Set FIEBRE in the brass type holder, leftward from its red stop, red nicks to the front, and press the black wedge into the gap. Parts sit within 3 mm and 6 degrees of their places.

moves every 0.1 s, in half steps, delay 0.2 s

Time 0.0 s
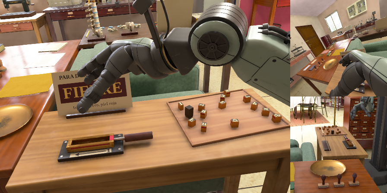C530 R467551347417553484481500598115t519487648i527625649m505626650r484626645e597556297

hold
Rm500498500
Ri497500500m500477498r500488501
Ri495500500m501448482r500451492
Ri493500499m502436455r502430465
Rm502455450r503442438
Rm502481465r503474446
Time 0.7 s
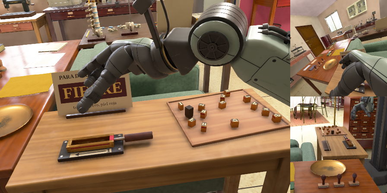C530 R467551347417553484481500598105t519487648i524625649m505598646r484606646e597556297

Rm501496487r501495471
Rm500498492r500500491
Ri500501500m500500494
R502502503502498499500t500503501i500497500m500500496
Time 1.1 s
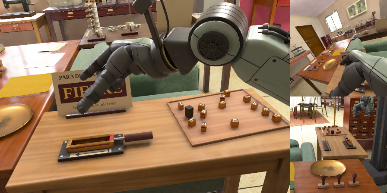C530 R467551347417553484481500598081t520487647i520621650m508553595r486549582e597556297

R507506507505494494500t500507501i500493500
R517512515511488488500t500510501i500491500
R529516524518480483500t500511500i500491500
R535520529522474480500t500510500i500490500
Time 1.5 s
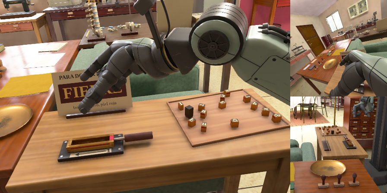C530 R468552347418555483478498598075t520490648i520617650m508553590r486549580e597556297

R538522530524470479500t500510500i500490500
R539522529527468479500t500510500i500489500
R540524530528468481500t500511500i500490500
R543528531528466481500t500511500i500489500
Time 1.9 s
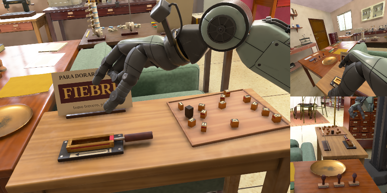C530 R475557353431569479460488591055t520504649i520604650m508553590r486549580e598556298

R543530531528464481500t500510500i500489500
R544530533528462481500t500510500i500489500
R545532534529462482500t500510500i500490500
R549532536529460482500t500510500i500495500
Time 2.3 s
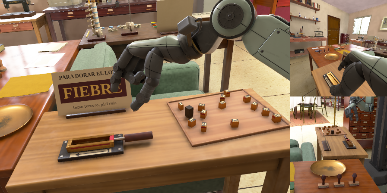C530 R485564359448583479436478573035t520517649i520590650m508553590r486549580e598556299

R552532537530456484500t500501500
R552532537530454484500t500506499i501490498m500500499r500500499
R555532537529454485500t500501500i500498500m500499500r500499500
R559532540530452487500t500504500m500500501r500500501
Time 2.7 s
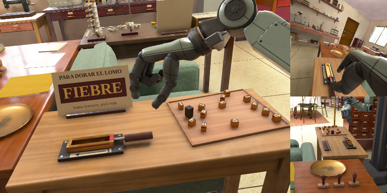C530 R497571367464592485414474544021t520528649i520582650m508553590r486549580e596556304

R560534541531450488500t500505499i500497499m500500499r501500500
R562538540532448490500t501516496i502485496m500500497r500500497
R560542538532448490500t499500500i500501500m500501500r499500500
R559548537530448491500t500497502i499507502m500500501r500500501
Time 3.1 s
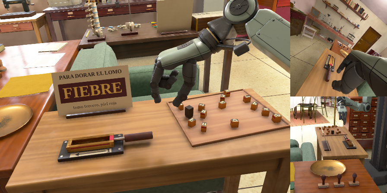C530 R510579376477597497403477504015t520531648i521578650m508552590r487548580e594555311

R555548535529450492500t499493502m500500502r500500502
R545542527524456493500i499504501
R532532519518466495500
R521522512512478496500
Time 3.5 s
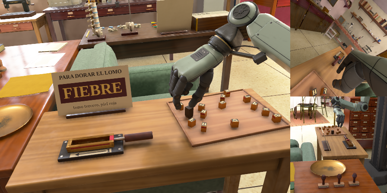C530 R524589385480597511409486462013t519533649i521578650m508553589r487548580e594553317

R512512506506488498500
hold
hold
hold
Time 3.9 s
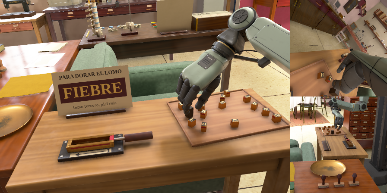C530 R529594388480596517417492444014t519532649i520579650m508552590r487548580e594552321

R500504500
R498508501
R497514499
R496520498
R496524498
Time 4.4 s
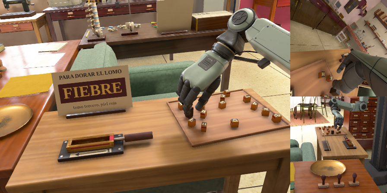C530 R529595389480596517417493444014t519532649i520579650m508552590r487548580e594552321

R497524499
R500524500
R500522500
R500514500
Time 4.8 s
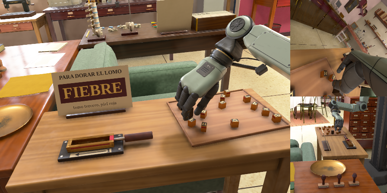C530 R528599388480596517417493444014t519532649i520579650m508552590r487548580e594552320

R500510500
hold
hold
hold
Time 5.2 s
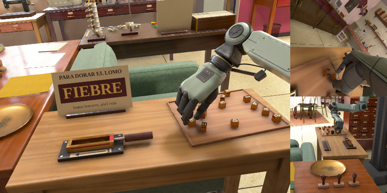C530 R528603388480596517417493444014t519532649i520579650m508552590r487548580e594553320

Rt500504500i500496500
R499502498t500506500i501494500
Ri501494500
R500500500t500504500i501494500
Rt500501500
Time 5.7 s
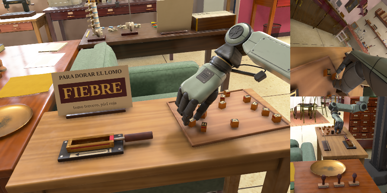C530 R528604388480596517417493444010t519535649i521576650m508552590r487548580e594553320

Rt500503499i500496498m500500499r500500499
Rt501507498i501493497m500500497r500500497
Rt501511497i501491497m500499496r500500496
Rm500500496r500500496
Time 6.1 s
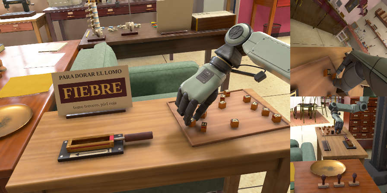C530 R528604388480596517417493444006t519537649i521572651m508552590r487548580e594553320

Rm500500496r500500496
R500492500m500500496r500500497
R500482500m500500496r500501497
R496472498500504500500m500500496r500501497
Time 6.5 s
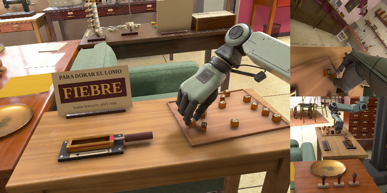C530 R528604388480596517417493444005t519538648i521572650m508552585r487548575e594553320

R491466497500510500500
R474464494500524500500m500500496r500501497
R458468488500538500500
R447478483500550500500
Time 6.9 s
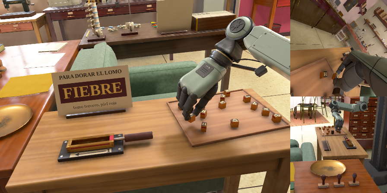C530 R527599388481596518415493447005t519538648i521572650m508553580r487549571e594553319

R439488481501556502500m500501498r500501498
R439496481501556502500
R445500484500552500500
R447500486503550501500
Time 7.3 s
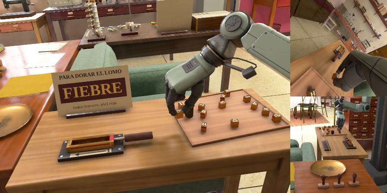C530 R516594385489597523402493480005t519538648i521572650m508553577r486550568e595555310

R449500486503548501500
R449500486501546502500
R449500486501546502500
R449500486501546502500
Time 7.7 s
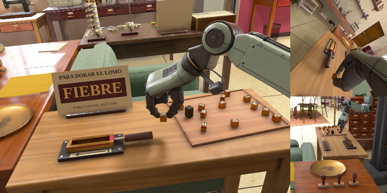C530 R506594382498597526401494514005t519538648i521572650m508554576r486551567e594555305

R450500488500544500500
R450500488500546500500
R447498486503548501500
R444500485502550499500
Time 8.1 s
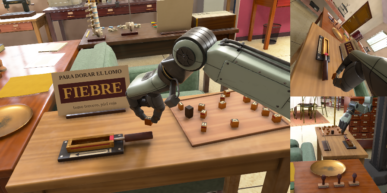C530 R494594379508597525414494551005t519538648i521572650m508554576r486551567e588554305

R442500486500554500500
R440498488500556500500
R439498486500556500500
R445500487500550500500
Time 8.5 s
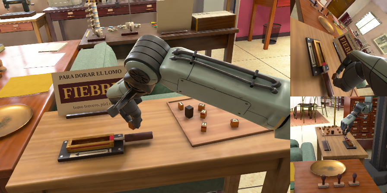C530 R482594376517596521440493580005t519538648i521572650m508554576r486551567e573550308

R454504490500542500500
R460504491501538502500
R464506491501534502500
R471510493500528500500
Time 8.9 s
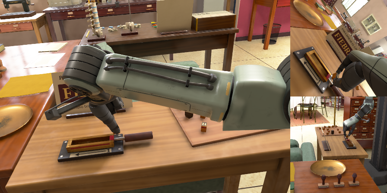C530 R471594373524596513474493596005t519538648i521572650m508554576r486551567e551540311

R483510497500516500500
R494506499498506501500
hold
hold
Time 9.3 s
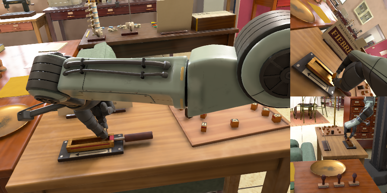C530 R464596372526596509495492600005t519538648i521572650m508554576r486551567e538530313

hold
hold
R502502499500502500500
R504502499498502501500
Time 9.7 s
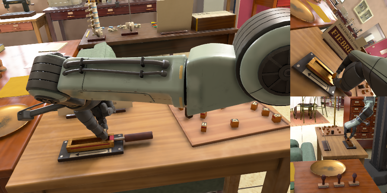C530 R465596372525597508496493600005t519538648i521572650m508554576r486551567e538530313

R504506499498502501500
R503512501
R500512500
R500508500
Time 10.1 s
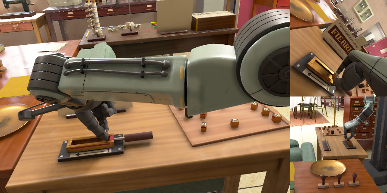C530 R465597371525597507497494600005t519538648i521572650m508554576r486551567e538530313

R503504501
R503502501
hold
hold
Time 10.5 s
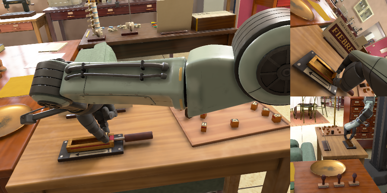C530 R465599372525597507497494600005t519538648i521572650m508554576r486551567e538530314

R500502500t501507498i501493498r500501500
Rt500502499i500498499r500501500
Rt500499500i500501500r500499500
Rr500499500
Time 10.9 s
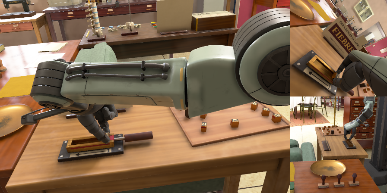C530 R465600372525597507497494600005t519538648i521572650m508554576r486551567e538530314

R500498500t500499500i500501500
R500494500t500499500i500501500
R500490500t500497500i499503500
R502484499t500496500i499504500
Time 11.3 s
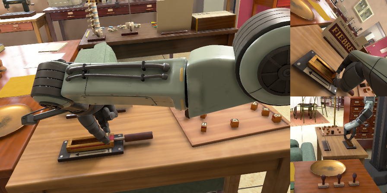C530 R465600372525597507497494600008t519537648i521574650m508554576r486551567e538530314

R504476502t500497500i499504500m500499505r500499505
R509470506501504502500r500497507
R524470517501516504500m500498506r500497508
R543474531500528510500m500500507r500499507
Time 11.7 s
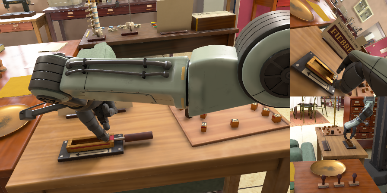C530 R466596372524597507497494600013t519533648i520578650m508553577r486550568e539531313

R566482547501542516500
R583494557504554519500m500501505r500501503
R592500563506560520500
R595500563508560519500m499500503r500500501
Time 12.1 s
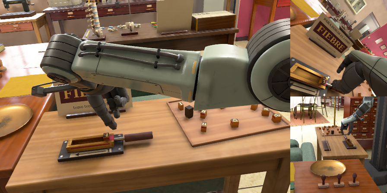C530 R474591378517598503518494598014t519533648i520579650m508552585r487548578e544534316

R595500563511560519500
R594502562514562517500
R594508562516562516500
R591514561517562515500
